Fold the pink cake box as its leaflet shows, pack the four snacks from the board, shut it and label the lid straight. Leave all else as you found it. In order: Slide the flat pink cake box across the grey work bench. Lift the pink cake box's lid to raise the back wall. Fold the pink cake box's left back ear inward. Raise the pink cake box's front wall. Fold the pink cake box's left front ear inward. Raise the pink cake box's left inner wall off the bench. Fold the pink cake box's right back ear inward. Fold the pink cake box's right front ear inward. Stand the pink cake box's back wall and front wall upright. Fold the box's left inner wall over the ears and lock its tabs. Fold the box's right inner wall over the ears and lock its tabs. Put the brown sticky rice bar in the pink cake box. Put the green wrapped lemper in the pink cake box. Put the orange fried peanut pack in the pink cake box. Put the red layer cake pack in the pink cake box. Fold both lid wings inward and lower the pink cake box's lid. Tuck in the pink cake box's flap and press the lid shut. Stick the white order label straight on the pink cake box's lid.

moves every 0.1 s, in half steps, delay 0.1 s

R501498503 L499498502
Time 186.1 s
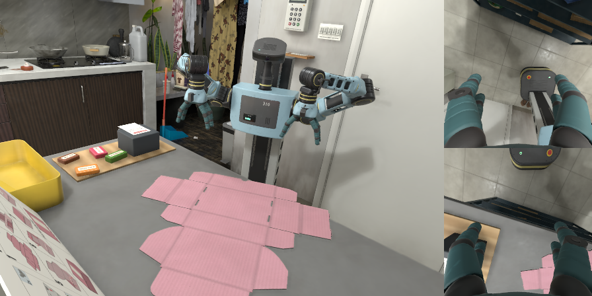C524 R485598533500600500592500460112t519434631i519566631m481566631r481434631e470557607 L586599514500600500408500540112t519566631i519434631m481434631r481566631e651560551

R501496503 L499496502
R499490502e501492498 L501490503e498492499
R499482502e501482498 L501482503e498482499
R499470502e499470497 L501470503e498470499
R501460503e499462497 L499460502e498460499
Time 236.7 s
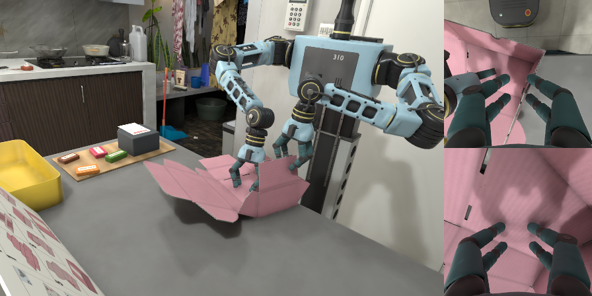C524 R533623459488597478591501459033t519473631i519522629m481527631r481473631e508538534 L561594448492600504571509430026t519521631i519480631m481480631r481521631e638553429

hold
Lr500496499
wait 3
R505508504498496499500 L503498508t500497500
R506508505498490499500 L509498513
R510508507498484499500 L517498521t500497499
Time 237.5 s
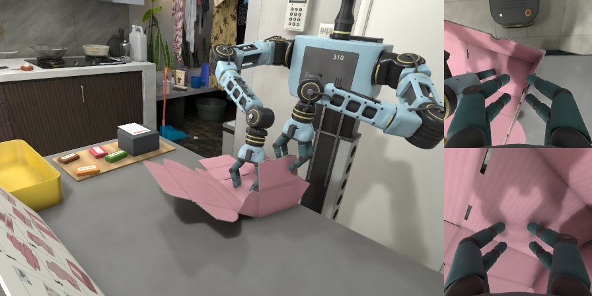C524 R533623459489597478592501460034t519472631i519522629m481527631r481473631e508538534 L561594448492600504571509430025t518520631i519480631m481480631r481520631e638553429

R513508506498480499500 L523498526
R513506506498476499500 L526500530
R514506504498474499500i500503501 L528500531t500501500
R514506504498474499500 L525500532t500502501
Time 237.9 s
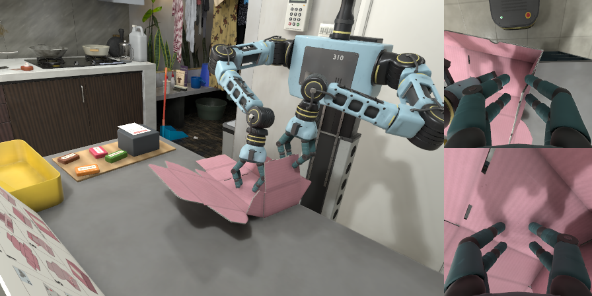C524 R535623460492597477596501471035t519473631i519524630m481527631r481473631e507538535 L564594452492600504570509430022t518518630i519480631m481480631r481520631e641554429

R514506504498476499500 L524500529
R511508505498480499500 L519500526r500497500
R509508504498484499500 L515500520t500501500
L508500515
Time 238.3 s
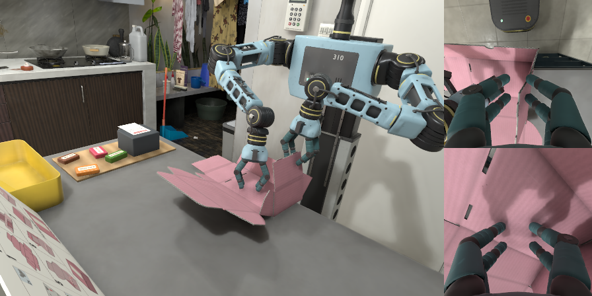C524 R537623460495597475599501485035t519473631i519525630m481527631r481473631e507538535 L568594457492600504570509429024t518520631i519480631m481480631r481520631e643555429

hold
R502508501500498500500 Lr500498499
hold
hold
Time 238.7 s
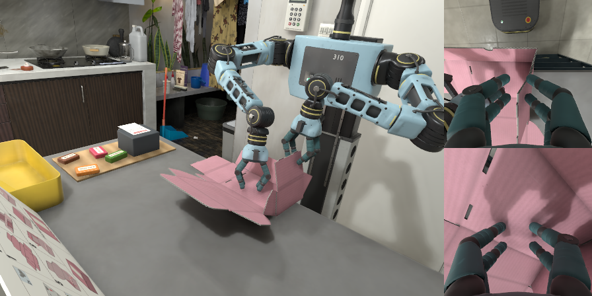C524 R537623461496597476599501488035t519474631i519525630m481527631r481473631e507538535 L569594458492600505570509429025t518520631i519480631m481480631r481519631e643555429

R501506503498500499500 L519500482505500503500t500506500i500494500m500494500r500504500
L538502461508500506500t500508500i500492500m500492500r500508500e569488490
L563504437514500509500r500509500
L573502424513498510500t500503500r500509500
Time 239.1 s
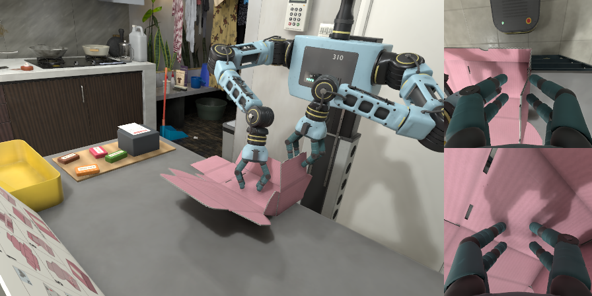C524 R537623461496597475599501488035t519474631i519526630m481527631r481473631e507538535 L573594454490599508570512430036t518526631i519474631m481475632r481524631e648555428

L565484427
L548460436502500501500r500502500
R499502502500502500500 L522440453495502496500r500499500
R496496505498506499500 L500436467490502493500r500498500
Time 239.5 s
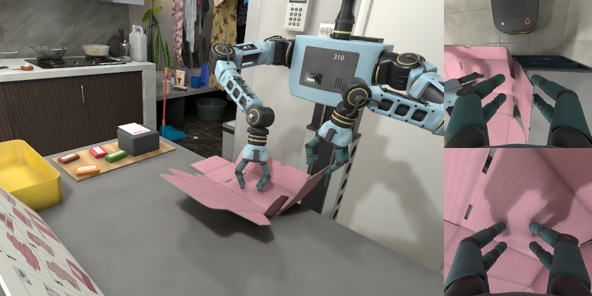C524 R537623461496597475599501488035t519473631i519525630m481527631r481473631e507538536 L583591442486598512570518431040t518528631i519472631m481472631r481530631e665550428

R485496513498514499500 L463454489486502493500
R475496521498524499500t500499500 L428480513482504496500
R464498530498532499500i500502500m500501500r500499500e487494523 L397498531479508501500
R458498533498538499500t500499500e486494525 L384504541479510503500
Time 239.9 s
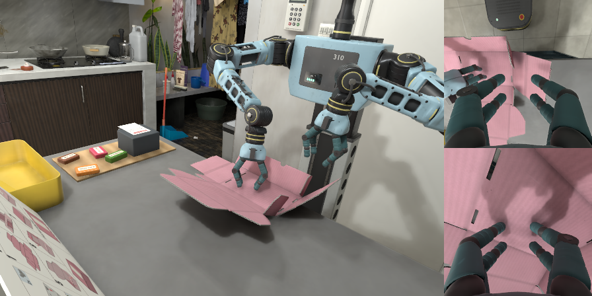C524 R534623462494597476598501478038t519473631i519527631m481527631r481473631e506538537 L576584440490599505569511428040t518528631i519472631m481472631r481529631e658548426

R454498536500542500500e485494526 L380510543478510505500
R455498534500542500500e485496526 L386522541477510507500
R461498531500536500500 L403550532478512510500e416514525
R469498523499530502500 L425580523482514511500e447522524
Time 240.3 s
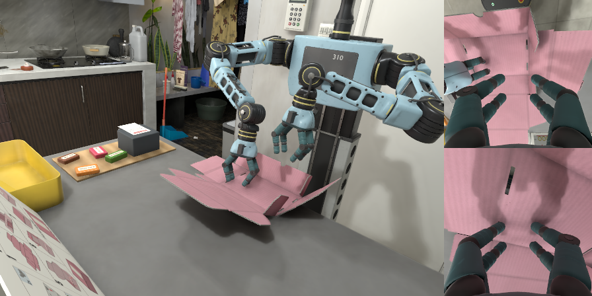C524 R526623468489597477590500456040t519472631i519528631m481528631r481472631e503536542 L556587446488599493564503423040t518528631i519472631m481472631r481529631e637549428

R484498515499518502500 L449604514486516511500
L467618509490516513500
L482624505493512510500
R499496502 L492626503497508507500
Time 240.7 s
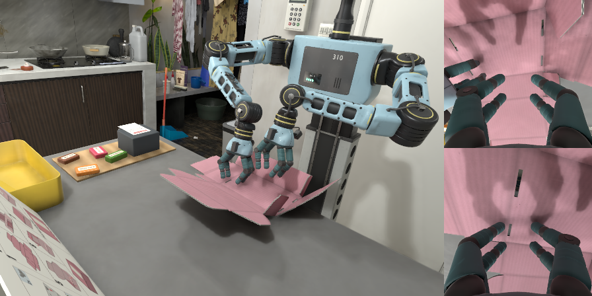C524 R523623470486596478584500446040t519472631i519528631m481528631r481472631e502536545 L546604448481597486557499418040t518528631i519472631m481472631r481529631e630554432

R491472505 L498610504
R481450509497500496500 L501588503
R467448513488498488500 L504562502
R460464519476494480500 L504544502
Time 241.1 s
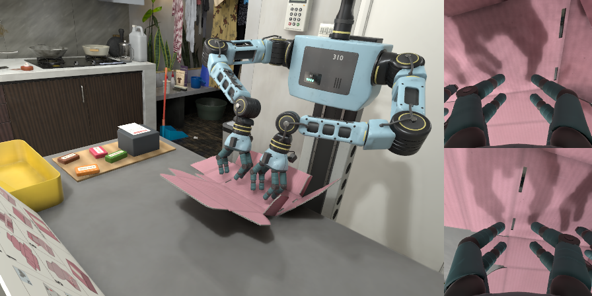C524 R521618471487596477584499446040t519472631i519528631m481528631r481472631e501534547 L545622448479597486555500417040t518528631i519472631m481472631r481529631e631561435

R455480521470492475500 L503526504
R452488522466492473500
R449492518465492470500
R452494517465494470500
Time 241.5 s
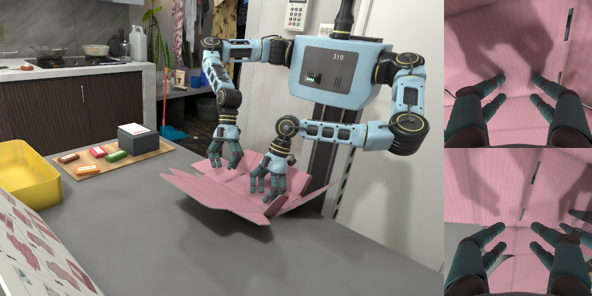C524 R514614474502592460585478452040t519472631i519528631m481528631r481472631e497534562 L545623448479597486555500417040t518529631i519473630m481472631r481529631e631563436

R452492517464494472500 Lt501498500i500503500m500504499r500496499
R452490517464494472500 Lt500494499i500508499m500509497r500491498
R451492519464492472500 Lt500492499i500512498m500513497r500487497
R451492519464492472500 Lr500490498
